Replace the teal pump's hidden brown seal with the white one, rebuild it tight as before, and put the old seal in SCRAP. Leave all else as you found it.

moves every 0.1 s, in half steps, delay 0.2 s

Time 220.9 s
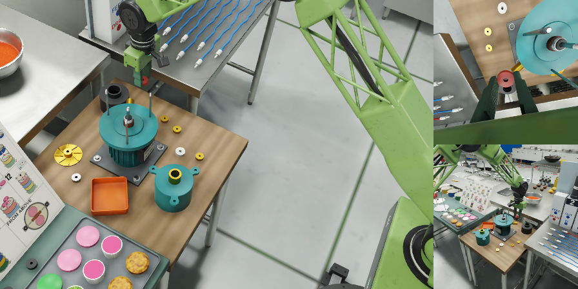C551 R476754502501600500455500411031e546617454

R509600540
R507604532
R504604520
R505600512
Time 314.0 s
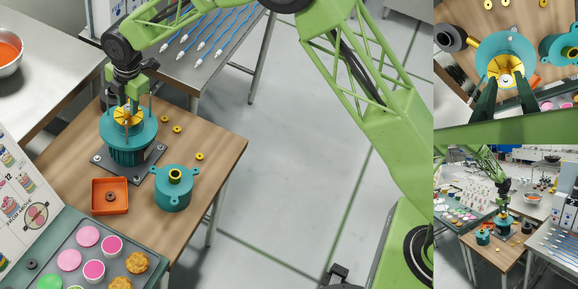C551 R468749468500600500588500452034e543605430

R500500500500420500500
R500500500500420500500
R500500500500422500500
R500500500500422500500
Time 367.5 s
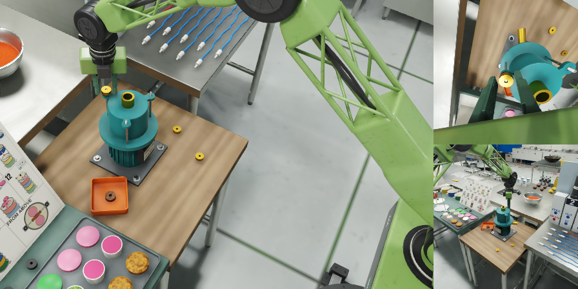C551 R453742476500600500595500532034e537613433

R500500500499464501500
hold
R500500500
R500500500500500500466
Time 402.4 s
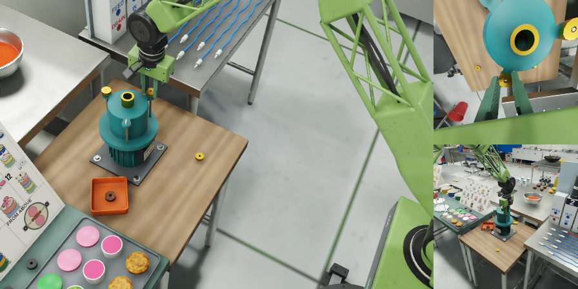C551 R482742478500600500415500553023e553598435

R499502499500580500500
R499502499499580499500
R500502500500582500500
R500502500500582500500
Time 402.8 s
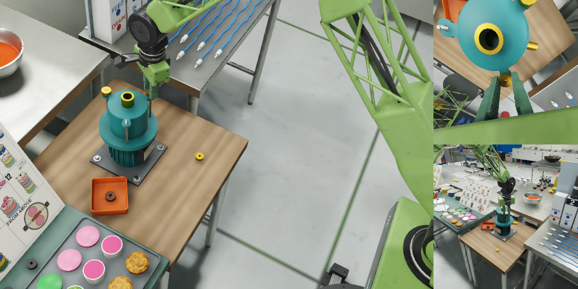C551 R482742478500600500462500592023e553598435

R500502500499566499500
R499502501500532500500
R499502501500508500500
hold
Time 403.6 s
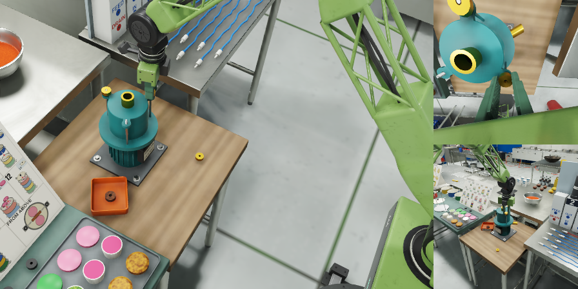C551 R482742477500600500515500599025e553598435

hold
R500498500500492500500
R500498500500478500500
R501498499500460500500
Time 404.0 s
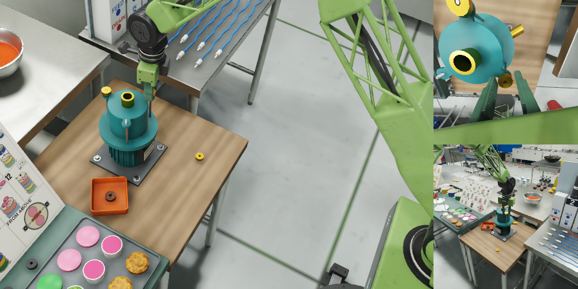C551 R482742478500600500513500599034e553598435

R500498500500438500500
R500500500500424500500
R500500500500420500500
R500500500500420500500
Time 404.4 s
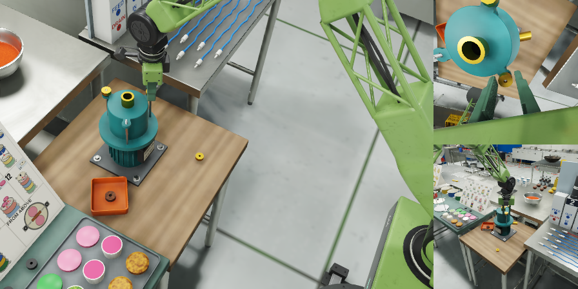C551 R482742478500600500470500595034e553598435

R500500500500422500500
R500500500500422500500
R500500500500420500500
R500500500500420500500
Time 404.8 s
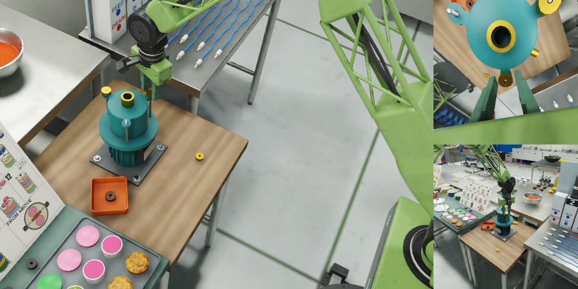C551 R482742478500600500421500561034e553598435

R500500500500420500500
R500500500500420500500
R500500500500420500500
R500502500500420500500
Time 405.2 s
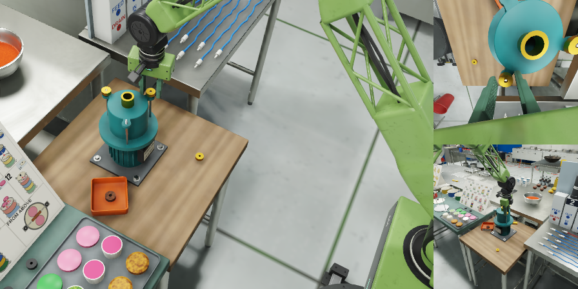C551 R482742478500600500400500504034e553598435

R500500500500420500500
R500500500500422500500
R500500500500422500500
R500500500499420499500
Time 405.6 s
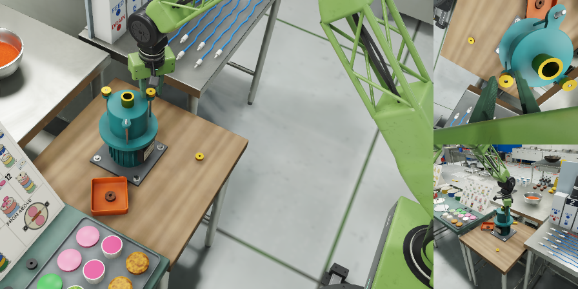C551 R482742478500600500416500446034e553598435

R500500500499420499500
R500500500500420500500
R500500500500420500500
R499500499500420500500
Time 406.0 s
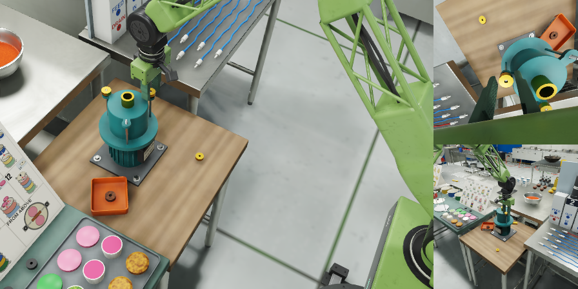C551 R482742478500600500462500408034e553598435

R500500500499420501500
R500500500499420501500
R500500500500422500500
R500502500500422500500
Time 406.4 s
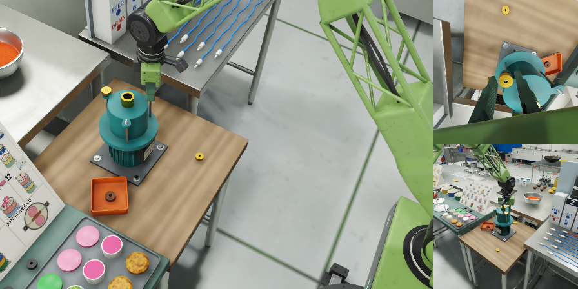C551 R482742478500600500522500402034e553598435

R500500500500420500500
R500500500501420501500
R500500500501420501500
R500500500500420500500
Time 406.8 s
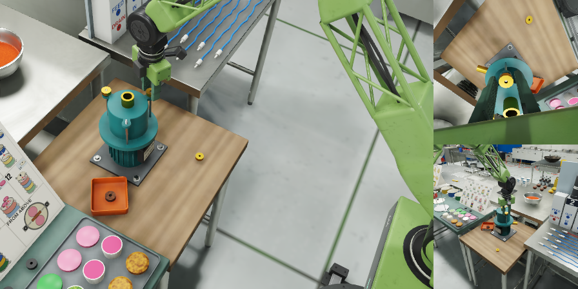C551 R482742477500600500574500433034e553598435

R500500500500420500500
R500500500500420500500
R500498500500422500500
R500500500500422500500
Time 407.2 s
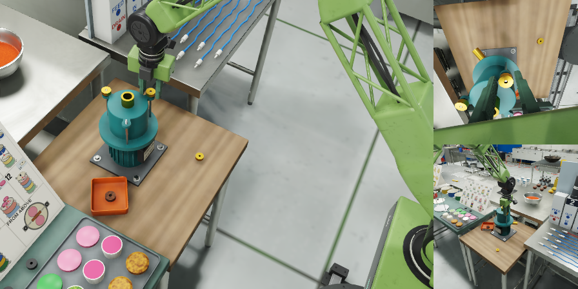C551 R482742477500600500599500487034e553598435

R500500500500420500500
R500500500500420500500
R500502500500432500500
R500500500500464500500
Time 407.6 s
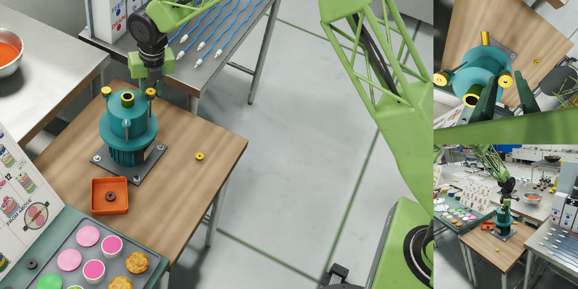C551 R482742478500600500589500546034e553598435

hold
hold
R500500500500500500466
hold
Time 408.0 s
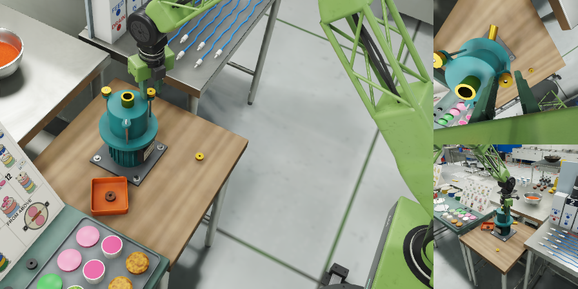C551 R482742478500600500580500560034e553598435

hold
hold
hold
hold
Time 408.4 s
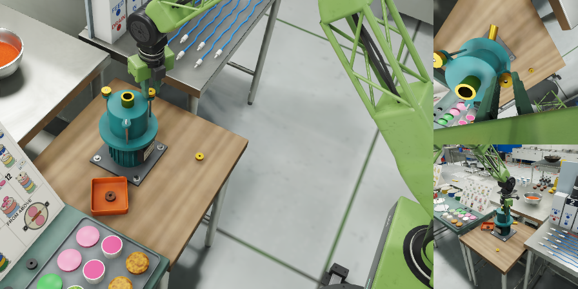C551 R482742478500600500580500560023e553598435

R500500500500514500500
R500500500500544500500
R500500500500568500500
R500500500500578500500
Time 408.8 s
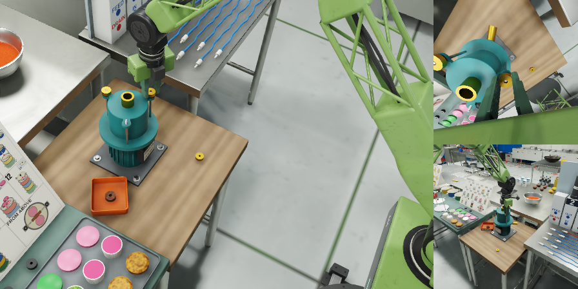C551 R482742478500600500588500547023e553598435

R500500500500580500500
R500500500500578500500
R500500500500578500500
R500500500500578500500
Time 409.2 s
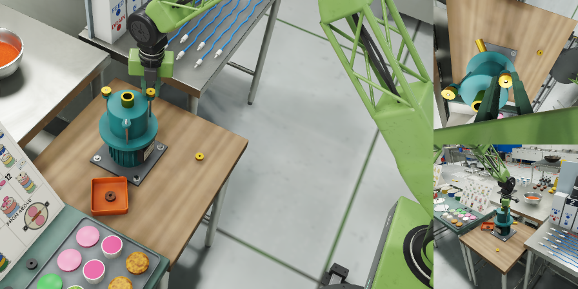C551 R482742478500600500599500489023e553598435

R500500500500578500500
R500500500500580500500
R500500500500580500500
R500500500500578500500
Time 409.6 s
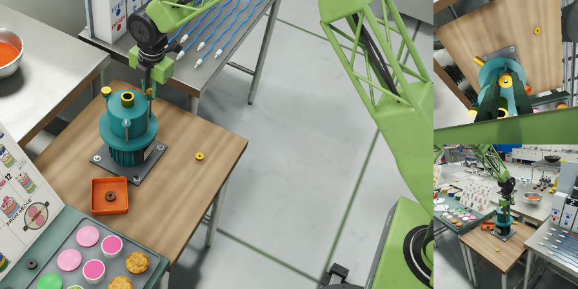C551 R482742477500600500576500435023e553598435

R500500500500578500500
R500500500500580500500
R500500500500580500500
R500500500500578500500
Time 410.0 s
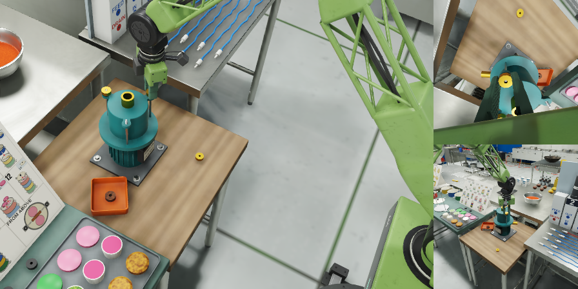C551 R482742477500600500525500403023e553598435

R500500500500578500500
R500500500500578500500
R500500500500578500500
R500500500500580500500
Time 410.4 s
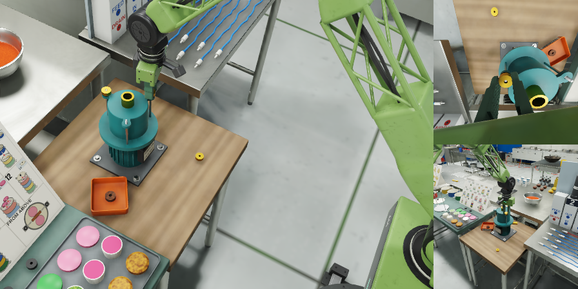C551 R482742477500600500466500406023e553598435

R500500500499580499500
R500500500499578499500
R500500500500578500500
R500500500500580500500
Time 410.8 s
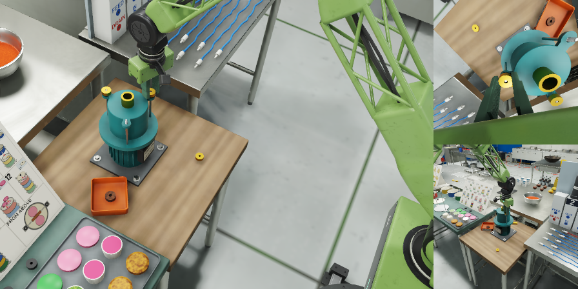C551 R482742477500600500419500442023e553598435

R500498500500580500500
R500498500500578500500
R500498500500578500500
R501498501500578500500
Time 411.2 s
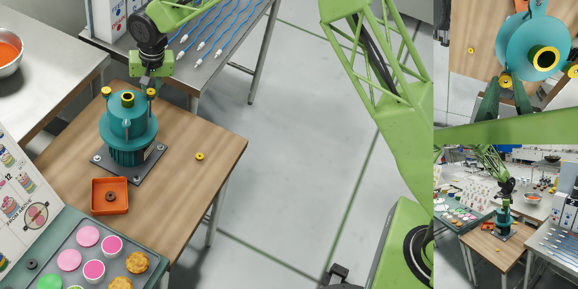C551 R482742477500600500400500499023e553598435

R501498501500578500500
R501498501500580500500
R500498500500580500500
R500498500500578500500
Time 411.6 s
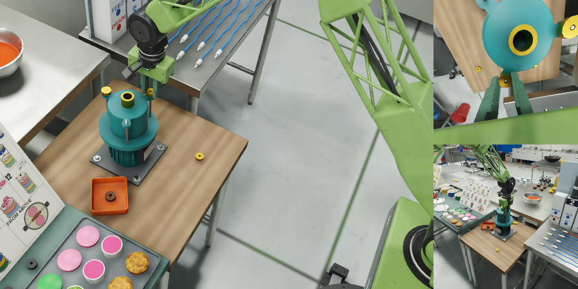C551 R482742477499600500417500556023e553598435

R500498500500578500500
R501498501499578499500
R501498501499580499500
R501498501500580500500
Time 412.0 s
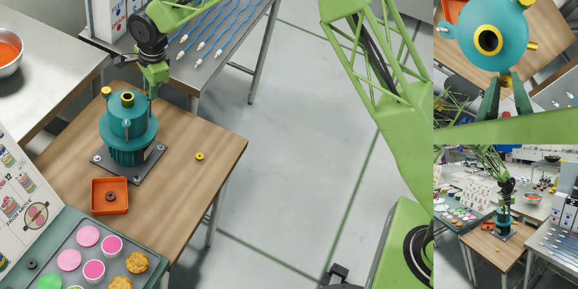C551 R482742477500600500463500593023e553598435

R500498500500574500500
R500498500499548499500
R500498500500518500500
hold
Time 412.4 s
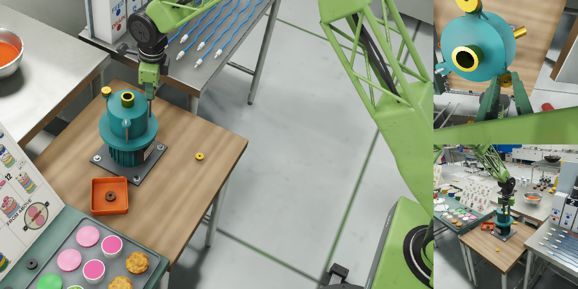C551 R482742477500600500513500599023e553598435

hold
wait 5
R500496500500500500511
hold
hold
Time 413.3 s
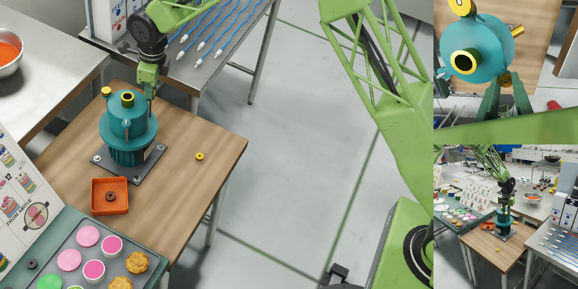C551 R482742477500600500514500599023e553598435

hold
R500502500500494500500
R500502500500480500500
R500502500500460500500
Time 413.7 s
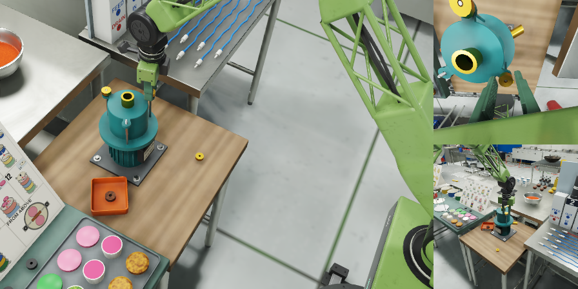C551 R482742477500600500514500599034e553598435

R500500500500438500500
R500500500500424500500
R500500500500420500500
R500500500500420500500
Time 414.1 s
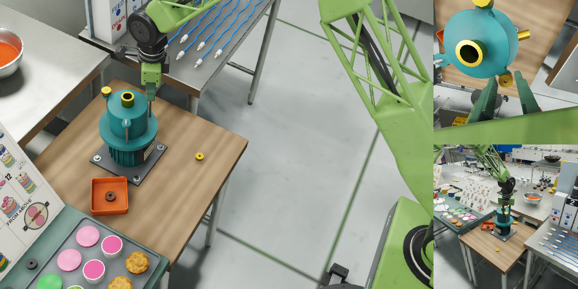C551 R482742477500600500477500597034e553598435

R500500500500422500500
R500500500500422500500
R500500500500420500500
R500500500500420500500
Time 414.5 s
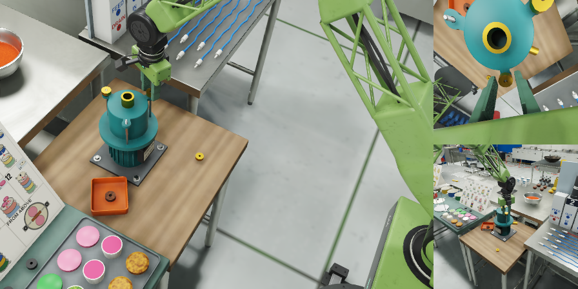C551 R482742477500600500426500567034e553598435

R500500500500420500500
R500500500500420500500
R500500500500420500500
R500500500500420500500
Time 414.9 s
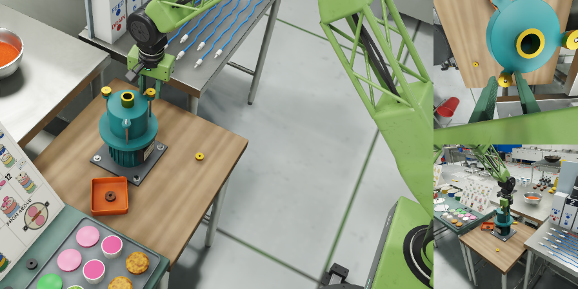C551 R482742478500600500401500512034e553598435

R500500500500420500500
R500500500500422500500
R500500500500422500500
R500500500500420500500
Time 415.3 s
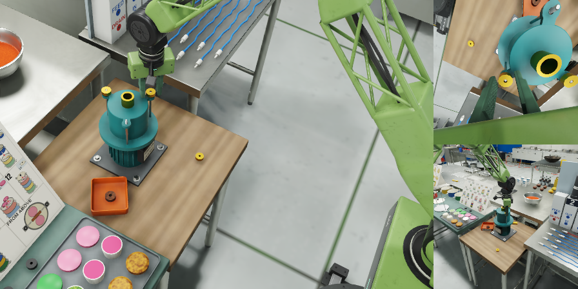C551 R482742478500600500412500453034e553598435

R500500500500420500500
R500500500500420500500
R500500500500420500500
R500500500500420500500
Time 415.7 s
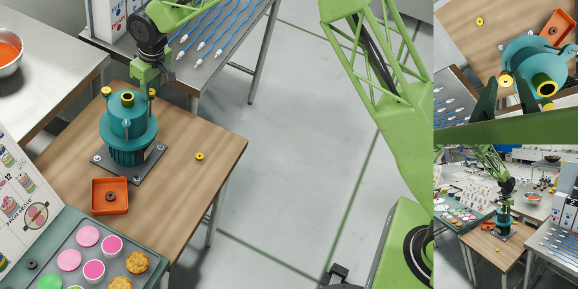C551 R482742478500600500455500411034e553598435

R500500500500420500500
R500500500500420500500
R500500500500422500500
R500500500500422500500
